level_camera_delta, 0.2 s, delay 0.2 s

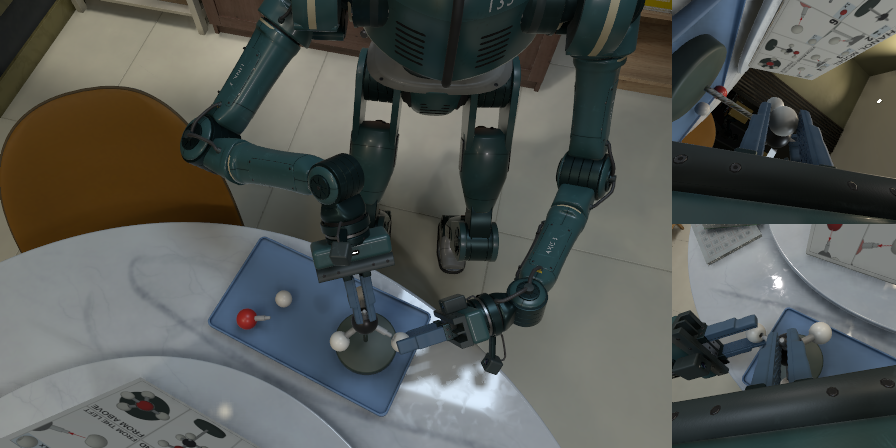R -7 792 256, 16 71 -69, -97 0 -22, 9. L 52 853 225, -95 -1 -31, 14 -90 -41, 29. Base. Camera 967, -5 89 46, 100 6 0

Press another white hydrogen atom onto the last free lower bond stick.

R500500500500500500491 L491495506500500500471 B500500500
